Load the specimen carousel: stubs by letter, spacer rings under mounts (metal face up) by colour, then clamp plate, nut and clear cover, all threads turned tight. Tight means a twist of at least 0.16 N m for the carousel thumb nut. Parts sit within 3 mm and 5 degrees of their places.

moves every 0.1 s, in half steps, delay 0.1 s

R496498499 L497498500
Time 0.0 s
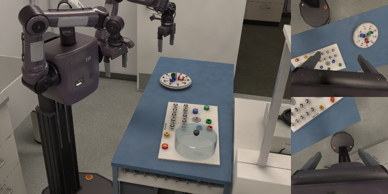C531 R470681610500600500445500417110e397609571 L531688696500600500555500583110e461621725

B503497494
R497500500 L496498499 B510489479
B519480462
B525474450
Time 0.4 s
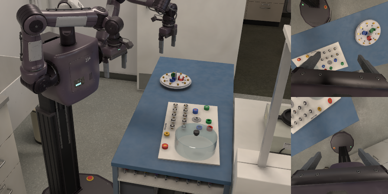C531 R469681602500600499440499420110e393609565 L535688684500600499560501580110e467621715

B526472447
B523475454
B515483469
hold
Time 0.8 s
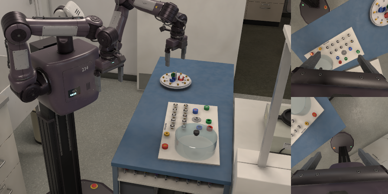C531 R465682574500600501429501429110e385609553 L541688646500600501571499571110e478621691

hold
hold
hold
hold
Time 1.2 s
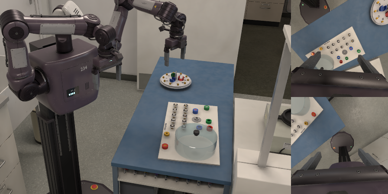C531 R464681580500600499430499429110e385609554 L540688652500600499570501571110e477621692

hold
hold
hold
hold
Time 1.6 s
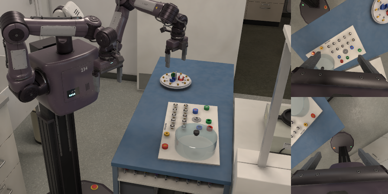C531 R464681576500600500429500429110e385609553 L541688648500600500571500571110e478621691

hold
R499502499 L499500499
R497512494e503512500 L497510494e504510496
R496524496e501526501 L496522496e503524497
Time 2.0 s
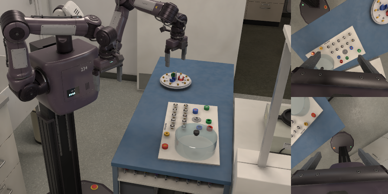C531 R464682578500600500430500429110e385609553 L541688650500600500571500571110e478621692

R496528499e501532501 L496528499e501530499
R496520501e503524503 L497520503e501524499
hold
hold
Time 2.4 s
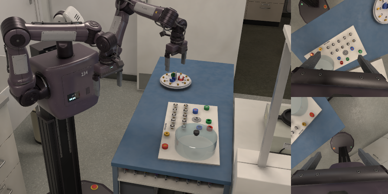C531 R464687577500600500430500429110e385615553 L541693650500600500571500571110e478627691

L496498499
hold
R497500500
L499504499500500500460
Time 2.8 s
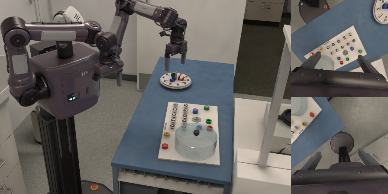C531 R464687577500600500430500429110e385614553 L541693649500600500571500571110e478626691

L503522494500498500460e506502497
L507546487500496500460e513504498
L512568479501494499500e534518505
L518584473500492497500e554532510
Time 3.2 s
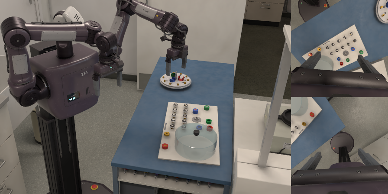C531 R464687577500600500430500429110e385614553 L542701647500600500569500572108e479627691

L519594471499490499460e561538506
L519596471500490500460e564538497
L518596470499490499462e565538490
L519594469499492499500
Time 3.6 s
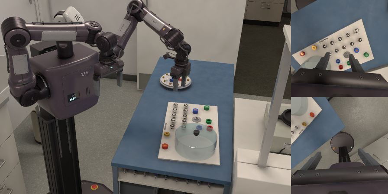C531 R464687577500600500430500429110e385615553 L547722641500600501563500577050e492634692

L518596470499492499500e566548483
L519594471499490499500e563550480
L519590474499490499500
L515578476500492500500
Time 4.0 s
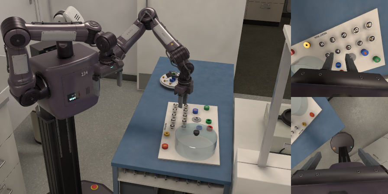C531 R464687577500600500430500429110e385614553 L553746634500600500557500582034e509646687

L511558480501494499500
L507536487500496497500
L501516496
hold
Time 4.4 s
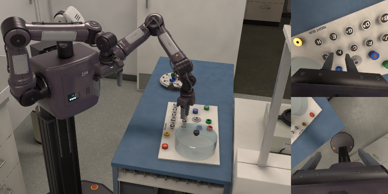C531 R464687577500600500430500429110e384614553 L555756631500600501554500584034e514650683

hold
hold
hold
hold
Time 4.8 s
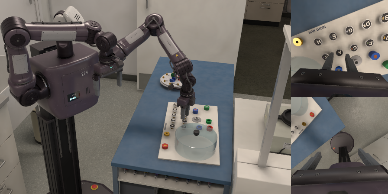C531 R464687577500600500430500429110e385614553 L555756631500600500554500584034e514650683

L496496499
L493494499
hold
hold
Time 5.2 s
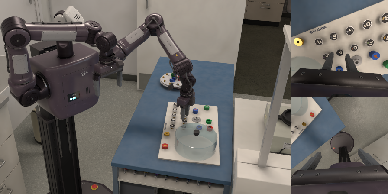C531 R464687577500600500430500429110e385614553 L555755630500600500554500584034e514650683

hold
L499508501
L500518500
L497526500
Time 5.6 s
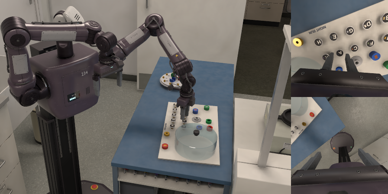C531 R464687577500600500430500429110e385614553 L555757631500600500554500584034e514650683

L497528500
L497526500
L497520500
L497510500
